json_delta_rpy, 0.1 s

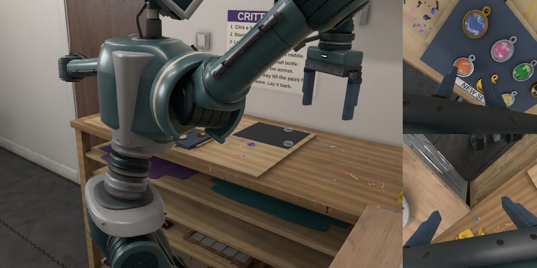R 324 -261 302, 0 0 -100, 0 100 0, 110. L 188 464 66, 0 0 -100, 83 -55 0, 44. Base. Camera -229 -824 500, 40 85 -34, 91 -42 2

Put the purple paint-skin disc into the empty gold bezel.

{"left": {"position": {"x": 20.2, "y": -16.0, "z": 1.9}, "rotation": {"roll": 0.0, "pitch": 0.0, "yaw": -7.7}}}
